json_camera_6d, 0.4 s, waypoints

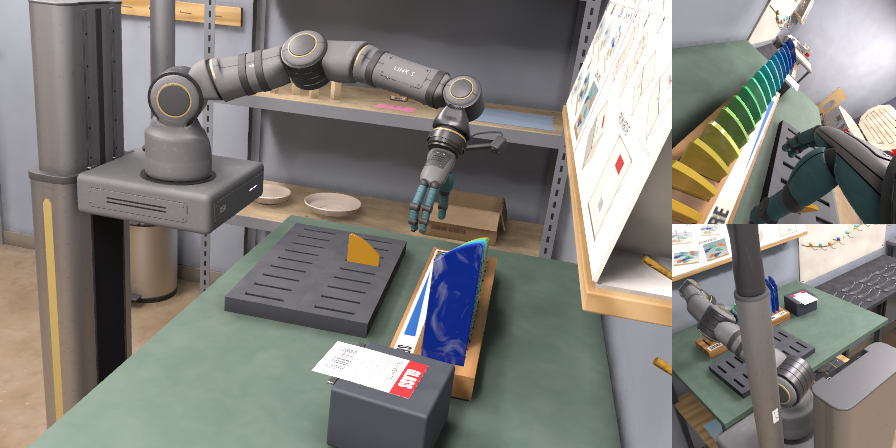R 159 -8 1183, -8 94 33, -53 24 -81, 74, tips 12 -4 105, 18 82 106, 3 83 106. Base. Camera 498, 8 -94 -34
{"arm": {"position": [0.159, -0.008, 1.183], "rotation": [0.844, 0.239, -0.479, -0.530, 0.242, -0.813], "gripper": 0.074, "thumb": [0.012, -0.004, 0.105], "index": [0.018, 0.082, 0.106], "middle": [0.003, 0.083, 0.106]}, "base": [0.000, 0.000, 0.000]}

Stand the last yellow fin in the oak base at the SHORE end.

{"arm": {"position": [0.107, -0.004, 1.192], "rotation": [0.489, 0.329, -0.808, -0.869, 0.105, -0.483], "gripper": 0.074, "thumb": [0.013, -0.004, 0.105], "index": [0.017, 0.082, 0.106], "middle": [0.003, 0.084, 0.106]}, "base": [0.000, 0.000, 0.000]}
